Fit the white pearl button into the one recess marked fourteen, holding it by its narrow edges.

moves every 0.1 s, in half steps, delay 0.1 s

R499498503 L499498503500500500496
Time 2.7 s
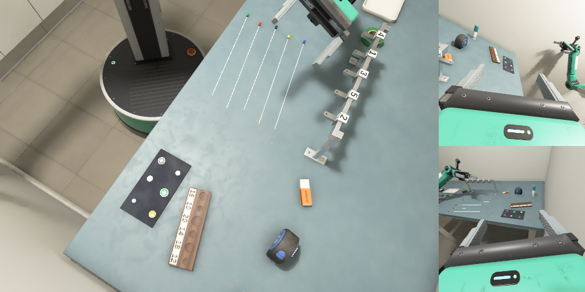C570 R394597299594527479481493402110e317644375 L547614345436518425425463555110e584638473

L487500494502498496500
L466504481506498494490
L441508462510496490500
L424512449514492485493e523454431
L414512443517492481500e511474411
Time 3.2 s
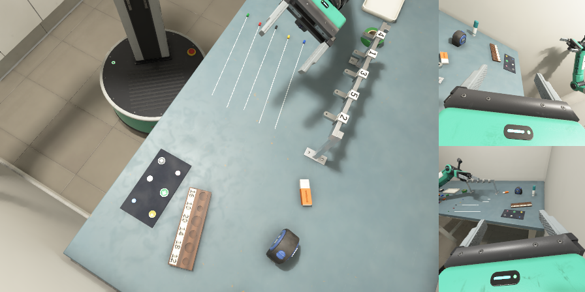C570 R394597299594527479480493402110e317644375 L539615338439526425422465551093e587633468

R497498502 L411514443517492481494e492500391
L411516443517492481500e475520381
L411516443517490481493
R499498503 L410518441517490481500
L413520442518490483494
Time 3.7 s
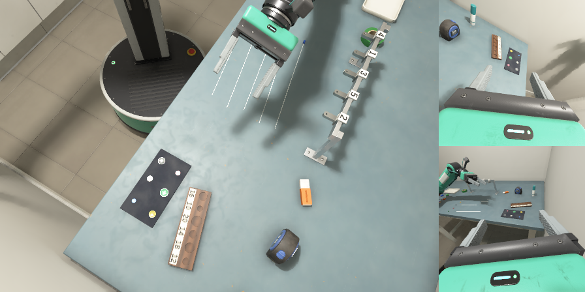C570 R394597299594527479480493402110e317644375 L515620322451547427413472540080e584632440

L414524443518492483500
L415528445517492481493
L418532446517492481500
L421534447517492481494
L423540447517492481500
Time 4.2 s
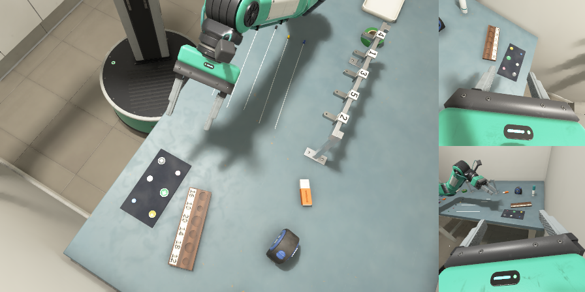C570 R393597299594527479480493402110e317644376 L492629305466566433406481529061e567635408

L426548448517490481500
L432558451518490483500
L440568456516492484500
L454574464514494485500
L470572476513494486500
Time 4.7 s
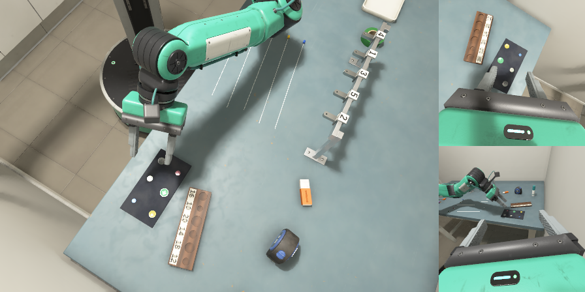C570 R393597299594527479480493402110e317644376 L474645291484581443402493519061e545633387

L485562486510494490500
L494548494507496492500
L499528498504498495500
L503512501
hold
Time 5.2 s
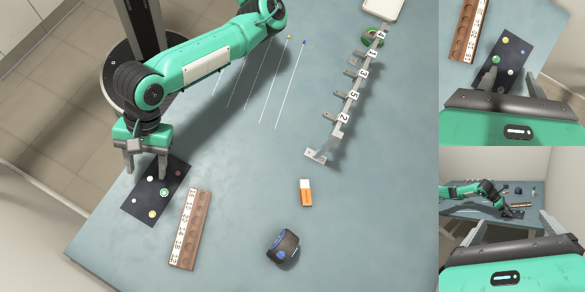C570 R393597299594527479480493402110e317644376 L470658288493586449401500515061e536634382

hold
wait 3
L502496503
L503494505
hold
hold
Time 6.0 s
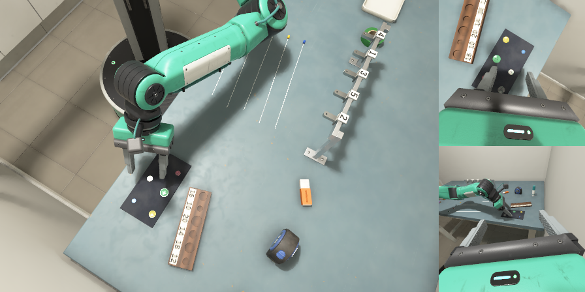C570 R393597299594527479480493402110e317644376 L471658288492586449401500515061e536634382

L500500500500500500477
L499510494
L497520488500500500472
L498526489
L499526494
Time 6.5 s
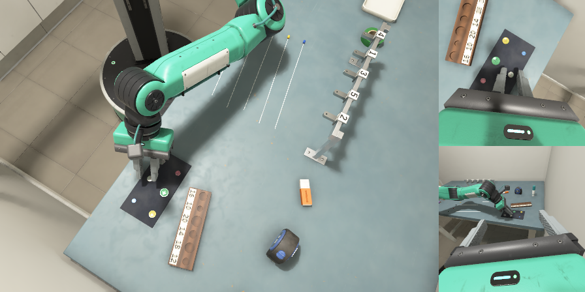C570 R393597299594527479480493402110e317644376 L470661286493586449401500515023e535634382

L502522499
L501514502
hold
L501500502
hold
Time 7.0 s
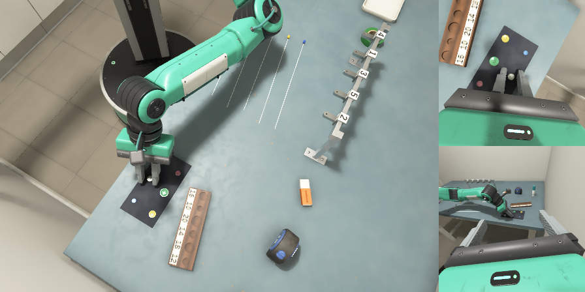C570 R393597299594527479480493402110e317644376 L470665285493586449401500515023e534636383

hold
L501502502500500500497
L501506502500500500496
L502506503500500500497
hold
L504504502500500500497
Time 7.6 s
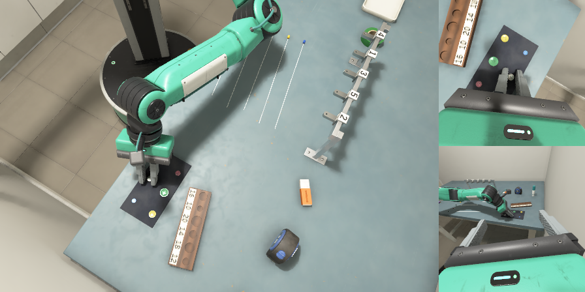C570 R393597299594527479480493402110e317644376 L470666285492586449401500515017e533637383

hold
L504504502502500499497
hold
hold
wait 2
L504492500500498500500
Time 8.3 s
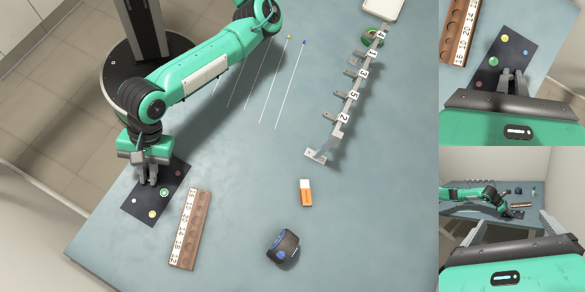C570 R393597299594527479480493402110e317644376 L470666285492586449401500515013e534637383

L508480498
L515464487500496500500
L525454476500494500500
L540454461500492500500
L551462448499492498500
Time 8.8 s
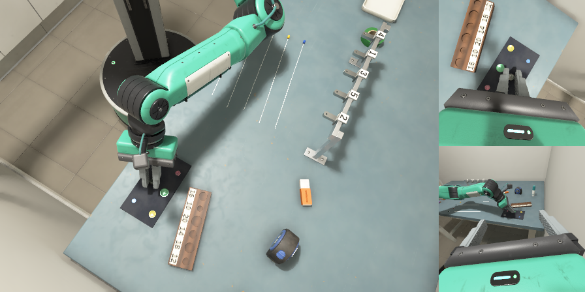C570 R393597299594527479480493402110e317644376 L474659281494586449401500511013e534633381

L557474439497492499500
L561482437498492501500
L562492436498492501500
L557502439498492501500
L551514448497494499500
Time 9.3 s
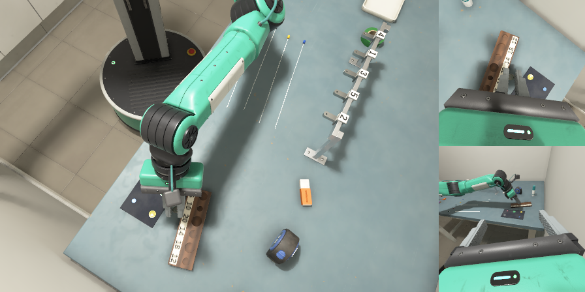C570 R393597299594527479480493402110e317644376 L490654264498586448400500504013e531624376

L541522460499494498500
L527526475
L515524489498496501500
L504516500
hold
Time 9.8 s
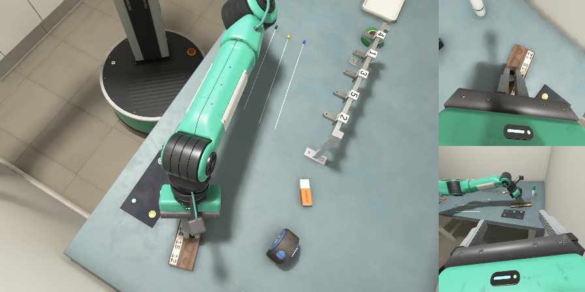C570 R393597299594527479480493402110e317644376 L497660255500585448400500499011e526621373

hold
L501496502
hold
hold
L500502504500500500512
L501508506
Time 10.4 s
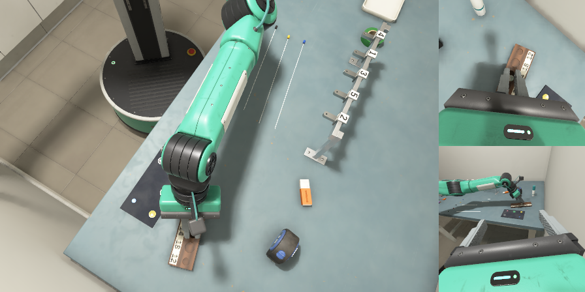C570 R393597299594527479480493402110e317644376 L497661255500585448400500499011e526621373

L501512506
L500510504
L499508503
L500506504
hold
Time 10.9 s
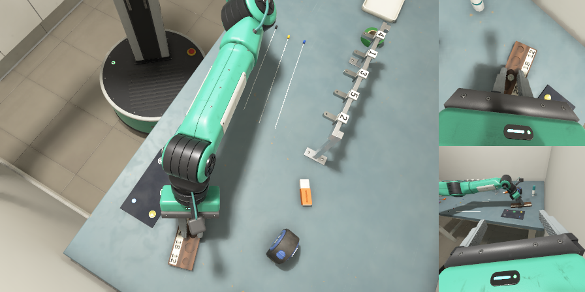C570 R393597299594527479480493402110e317644376 L497664256500585448400500499023e526623373

hold
hold
L502500503500500500497
L502504503500500500496
hold
L502502503500500500497
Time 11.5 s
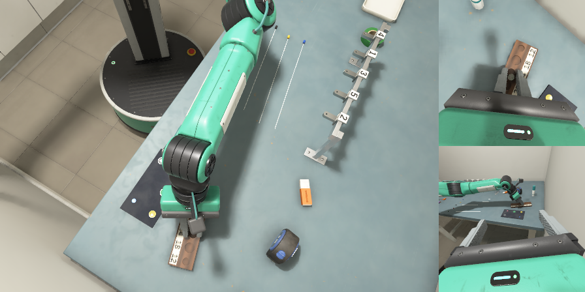C570 R393597299594527479480493402110e317644376 L497664256500585448400500499019e526623373

hold
L502502503500500500497
hold
L502502503500500500497
hold
hold
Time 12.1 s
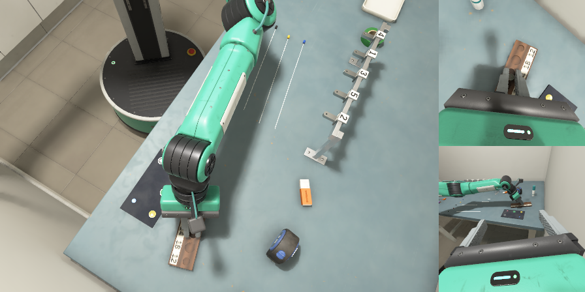C570 R393597299594527479480493402110e317644376 L497664256500585447400500499013e526624374

L501496502500500500496
L502492499500500500508
L503492494
L504494491
L503498494
L502500496
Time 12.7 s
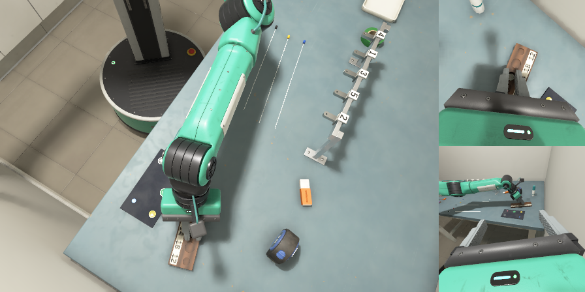C570 R393597299594527479480493402110e317644376 L498664254500585448400500499013e524622373

hold
hold
L500498504
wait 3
L499500503
hold
hold
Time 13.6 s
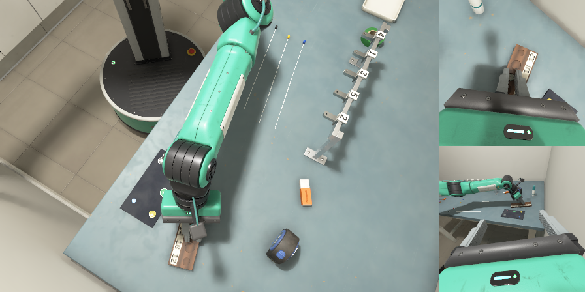C570 R393597299594527479480493402110e317644376 L498664253500585447400500499013e523622372

hold
L502498503501500502510
L502498503501500502507
L502500503500500500500
hold
L502492503500500500508
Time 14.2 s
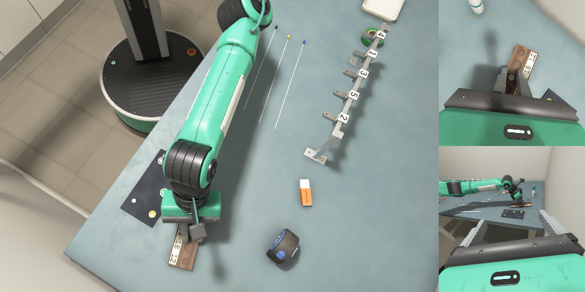C570 R393597299594527479480493402110e317644376 L497664254500585448400500499020e523622372

L501478506
L502454511500500500519
L501430518
L503420529500500500520
L502418536
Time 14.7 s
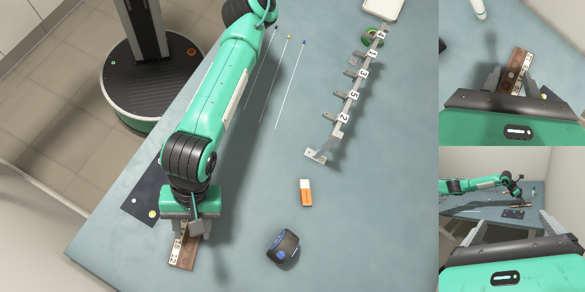C570 R393597299594527479481493402110e317644376 L497656255500585448400500499048e527619372

L500426537500500500512
L500442532
L502464524
L503482512
L502494503
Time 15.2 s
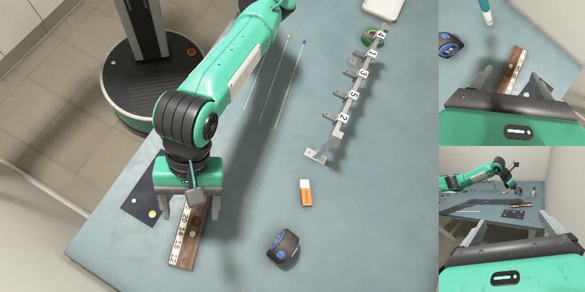C570 R393597299594527479480493402110e317644376 L497639263500585448400500499080e535615374

hold
hold
hold
hold
hold
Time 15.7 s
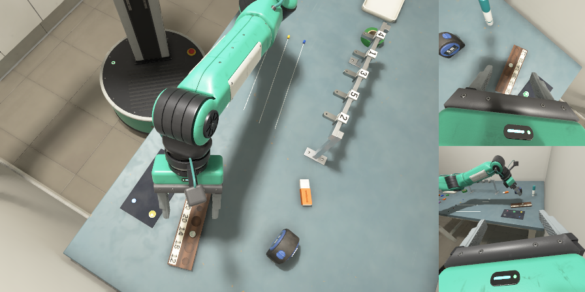C570 R393597299594527479480493402110e317644376 L497638263500585448400500499080e535615374

hold
hold
hold
hold
hold
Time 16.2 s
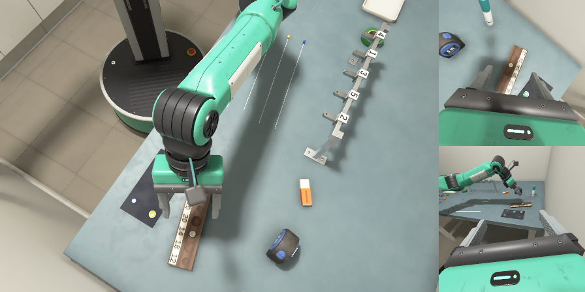C570 R393597299594527479480493402110e317644376 L497639263500585448400500499080e535615374

done
